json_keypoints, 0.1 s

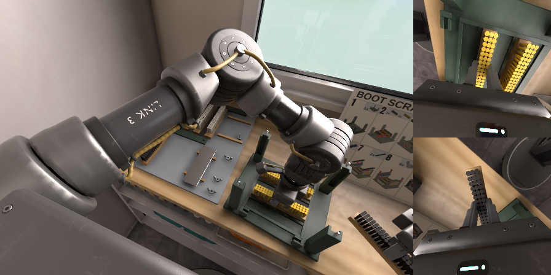R 374 -329 126, -7 -7 -99, -72 69 0, 20. L 437 -71 55, 1 7 -100, 99 -16 0, 20. Base. Camera 123 30 629, 61 25 -76, 38 -93 0
{"right": {"points": [382.5, -319.9, 245.0, 388.0, -342.5, 125.6, 359.1, -314.9, 125.8]}, "left": {"points": [435.9, -79.7, 174.3, 457.2, -74.2, 54.7, 417.7, -68.0, 54.6]}, "base": [0.0, 0.0, 0.000]}

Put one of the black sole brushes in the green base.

{"right": {"points": [382.3, -320.1, 245.3, 380.6, -335.8, 125.9, 366.1, -322.0, 126.0]}, "left": {"points": [434.3, -84.3, 170.8, 446.5, -73.6, 51.5, 426.7, -70.5, 51.4]}}
